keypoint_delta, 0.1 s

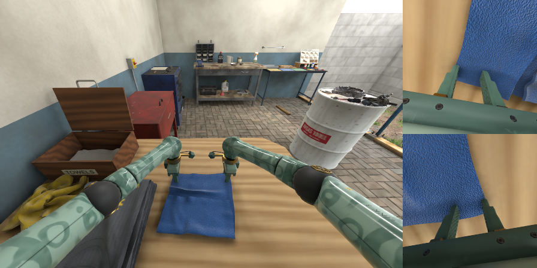R 128 581 433, -2 100 1, -1 -1 100, 40. L -128 582 431, 0 100 -1, 2 -1 -100, 39. Base. Head 0 36. Camera 1397, 0 59 81, 100 0 0

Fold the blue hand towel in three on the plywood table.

R500503501500500499500500499 L500504500500501499500501499 B500500500 E500500
